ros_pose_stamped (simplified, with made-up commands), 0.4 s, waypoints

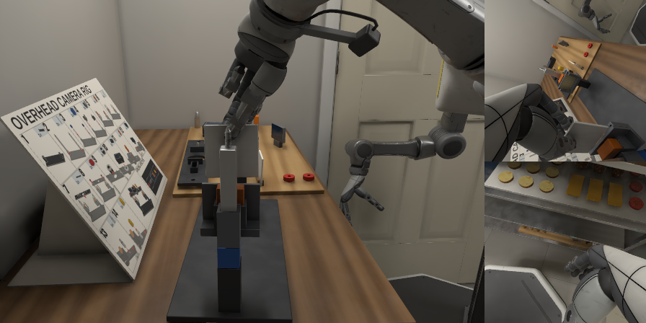R 300 -20 556, -62 1 -78, 73 36 -58, 104, tips 9 -10 133, 25 112 135, 7 113 135, -11 113 131. L 286 809 1051, 39 26 -88, -50 87 4, 0, tips 17 -40 134, 26 -56 136, 7 -56 136, -11 -47 60. Base. Camera 7 1220 1177, 51 -79 -33, -84 -54 0
right_pose: {position: {x: 0.2995, y: -0.0202, z: 0.5558}, orientation: {x: -0.535, y: -0.778, z: 0.182, w: 0.275}}
right_gripper: {position: 0.1037}
right_thumb: {thumb_x: 0.0088, thumb_y: -0.0100, thumb_z: 0.1331}
right_index: {index_x: 0.0249, index_y: 0.1123, index_z: 0.1349}
right_middle: {middle_x: 0.0065, middle_y: 0.1127, middle_z: 0.1353}
right_ring: {ring_x: -0.0114, ring_y: 0.1131, ring_z: 0.1313}
left_pose: {position: {x: 0.2859, y: 0.8088, z: 1.0510}, orientation: {x: -0.245, y: 0.939, z: 0.080, w: 0.229}}
left_gripper: {position: 0.0000}
left_thumb: {thumb_x: 0.0168, thumb_y: -0.0402, thumb_z: 0.1343}
left_index: {index_x: 0.0262, index_y: -0.0556, index_z: 0.1357}
left_middle: {middle_x: 0.0068, middle_y: -0.0559, middle_z: 0.1358}
left_ring: {ring_x: -0.0108, ring_y: -0.0469, ring_z: 0.0604}
base: {forward: 0.0000, left: 0.0000, turn_left: 0.000}

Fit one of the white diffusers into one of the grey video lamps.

right_pose: {position: {x: 0.2995, y: -0.0201, z: 0.5558}, orientation: {x: -0.535, y: -0.778, z: 0.182, w: 0.276}}
right_thumb: {thumb_x: 0.0088, thumb_y: -0.0099, thumb_z: 0.1331}
right_index: {index_x: 0.0249, index_y: 0.1122, index_z: 0.1349}
right_ring: {ring_x: -0.0114, ring_y: 0.1130, ring_z: 0.1314}
left_pose: {position: {x: 0.2858, y: 0.8083, z: 1.0476}, orientation: {x: -0.249, y: 0.934, z: 0.063, w: 0.247}}
left_gripper: {position: 0.0006}
left_thumb: {thumb_x: 0.0168, thumb_y: -0.0533, thumb_z: 0.1294}
left_index: {index_x: 0.0244, index_y: -0.0493, index_z: 0.1326}
left_middle: {middle_x: 0.0062, middle_y: -0.0500, middle_z: 0.1330}
left_ring: {ring_x: -0.0108, ring_y: -0.0470, ring_z: 0.0604}
